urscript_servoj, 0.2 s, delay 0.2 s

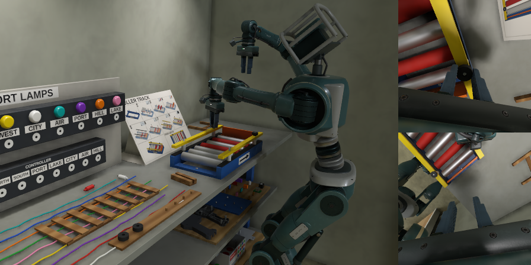R joints 141 46 -103 99 -51 109 -1, 371 -219 1207, 0 -1 -100, 83 -56 0, 32. L joints 94 -19 -97 43 -81 88 111, 498 -142 934, 0 0 -100, 76 -65 0, 27. Torso joints 357. Base. Camera -39 1488 1365, 34 -90 -27, -93 -36 4
servoj([2.4613, 0.8045, -1.7965, 1.7211, -0.8949, 1.9019, -0.0137]) # right
rq_move(180) # right
servoj([1.6478, -0.3229, -1.6846, 0.7540, -1.4192, 1.5307, 1.9342]) # left
rq_move(193) # left
set_torso([0.357])
set_base([0.000, 0.000, 0.0000])

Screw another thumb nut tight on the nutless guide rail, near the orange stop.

servoj([2.4621, 0.8039, -1.7961, 1.7220, -0.8941, 1.9018, -0.0122]) # right
servoj([1.6388, -0.3161, -1.6636, 0.7662, -1.4441, 1.5396, 1.0834]) # left
rq_move(221) # left
set_base([0.000, 0.000, 0.0001])
